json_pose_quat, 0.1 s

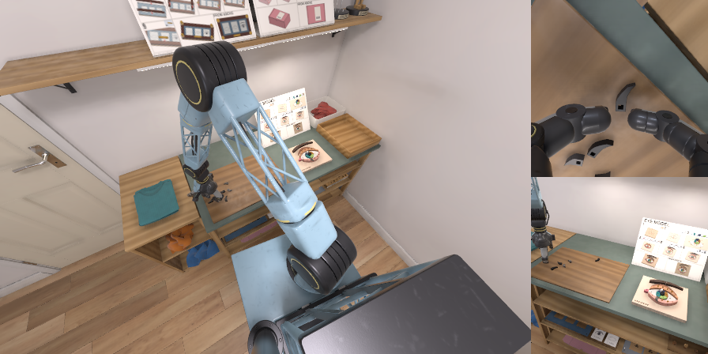R 572 281 37, -1 0 -100, 67 75 0, 16, tips 0 -21 158, 30 123 159, 0 18 160, -30 123 159. Camera 8 177 903, 55 -21 -81, -36 -93 0
{"arm": {"position": [0.572, 0.281, 0.037], "rotation": [0.004, -0.356, -0.934, 0.000], "gripper": 0.016, "thumb": [0.000, -0.021, 0.158], "index": [0.030, 0.123, 0.159], "middle": [0.000, 0.018, 0.160], "ring": [-0.030, 0.123, 0.159]}}

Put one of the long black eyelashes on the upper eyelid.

{"arm": {"position": [0.573, 0.281, 0.022], "rotation": [0.004, -0.356, -0.934, -0.001], "index": [0.030, 0.125, 0.156], "middle": [0.000, 0.019, 0.160], "ring": [-0.030, 0.125, 0.156]}}
